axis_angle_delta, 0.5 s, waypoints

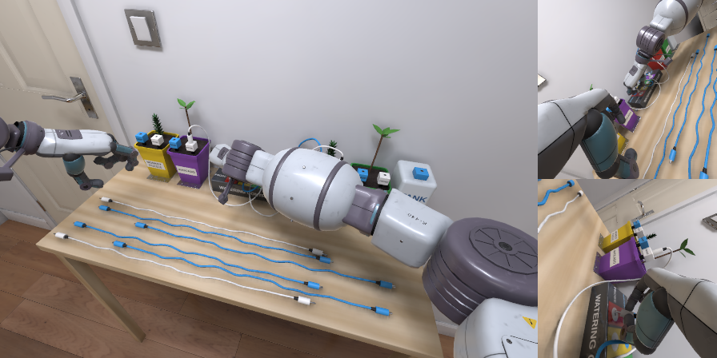R 926 229 74, 59 -8 -80, 40 89 21, 0, tips 23 43 134, 28 69 137, 9 56 78. L 705 457 170, 24 0 -97, -79 59 -20, 35, tips 22 -20 140, 23 -97 141, 9 -54 93. Base. Camera 334 -27 578, 74 18 -65, 25 -97 2

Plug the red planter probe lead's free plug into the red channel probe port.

right position: -1.1 0.3 -0.4; gripper: 0.1; thumb: 0.4 2.5 -1.3; index: 0.5 -2.4 -1.7; middle: 0.0 0.0 0.0
left position: 0.0 0.0 0.0; gripper: 3.5; thumb: 0.0 0.0 0.0; index: 0.0 0.0 0.0; middle: 0.0 0.0 -0.1
base: 0.0 0.0 0.0
